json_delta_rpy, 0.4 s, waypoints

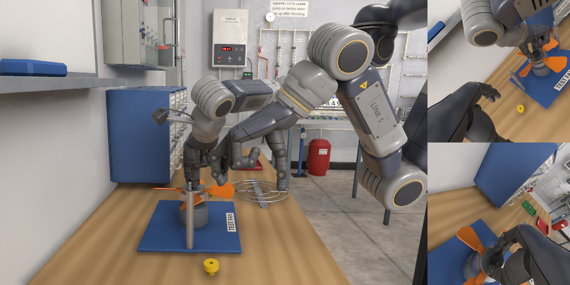R 575 7 118, 0 0 -100, 27 -96 0, 19, tips 16 29 124, 24 62 125, 6 64 125, -9 40 59, -21 40 54. L 461 220 196, 0 -1 -100, -97 26 0, 84, tips 15 3 125, 24 -96 126, 6 -96 125, -10 -40 66, -21 -39 59. Base. Camera 521 693 359, 1 -98 -21, -100 -1 2

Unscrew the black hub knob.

{"right": {"position": {"x": 0.0, "y": -0.9, "z": 0.4}, "rotation": {"roll": 0.1, "pitch": 0.0, "yaw": 44.5}, "grip": 0.05, "thumb": {"thumb_x": 1.1, "thumb_y": 17.3, "thumb_z": -5.5}, "index": {"index_x": -1.5, "index_y": -6.9, "index_z": -2.0}, "middle": {"middle_x": -0.9, "middle_y": -8.5, "middle_z": -3.5}, "ring": {"ring_x": 0.0, "ring_y": 1.0, "ring_z": -2.5}, "little": {"little_x": 0.0, "little_y": 0.6, "little_z": -2.0}}, "left": {"position": {"x": 0.0, "y": -0.8, "z": 0.2}, "rotation": {"roll": 0.1, "pitch": 0.0, "yaw": 0.0}, "grip": 0.88, "thumb": {"thumb_x": 0.2, "thumb_y": 0.1, "thumb_z": -0.2}, "index": {"index_x": 0.1, "index_y": 0.0, "index_z": 0.1}, "middle": {"middle_x": -0.1, "middle_y": 0.1, "middle_z": -0.1}, "ring": {"ring_x": 0.1, "ring_y": -0.2, "ring_z": 0.4}, "little": {"little_x": 0.0, "little_y": 0.0, "little_z": 0.4}}, "base": {"forward": -0.4, "left": -0.8, "turn_left": 0.0}}
